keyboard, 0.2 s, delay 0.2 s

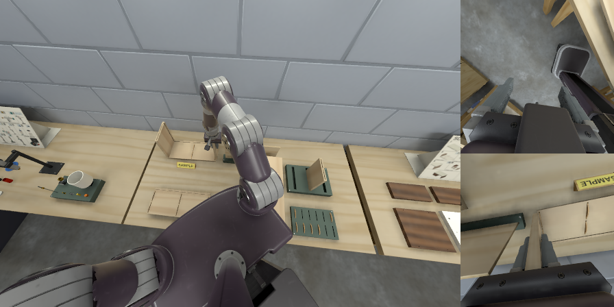R -93 791 508, 1 100 7, -100 0 9, 19. L -473 657 -194, 0 100 0, 82 0 57, 94. Base. Head -34 60. Camera 1737, 0 87 50, 100 0 0

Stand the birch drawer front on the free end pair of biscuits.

R> f1 x19
